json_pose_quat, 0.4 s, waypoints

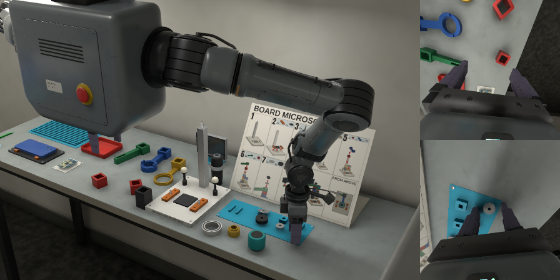R 342 -368 17, 0 0 -100, -87 -49 0, 48. L 315 326 139, 0 0 -100, -100 3 0, 94. Base. Camera -789 -844 914, 74 50 -44, 55 -83 -2
{"right": {"position": [0.342, -0.368, 0.017], "rotation": [0.002, -0.864, 0.503, 0.001], "gripper": 0.048}, "left": {"position": [0.315, 0.326, 0.139], "rotation": [0.000, -0.698, 0.716, -0.001], "gripper": 0.094}, "base": [0.000, 0.000, 0.000]}

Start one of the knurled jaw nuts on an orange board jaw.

{"right": {"position": [0.342, -0.368, 0.013], "rotation": [0.003, -0.864, 0.504, 0.000], "gripper": 0.015}}
